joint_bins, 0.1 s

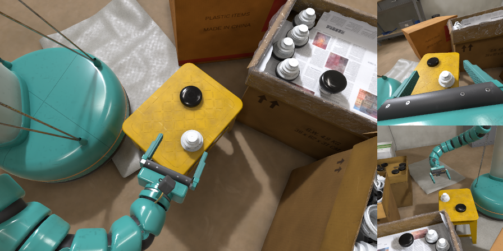R joints 22 -1 30 15 -45 31 -109, 424 -362 407, 61 73 -31, 77 -64 0, 110. Torso joints 329. Camera 400 -499 967, 10 32 -94, 96 -29 0

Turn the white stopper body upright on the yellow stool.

127 128 128 128 130 128 128 255 120
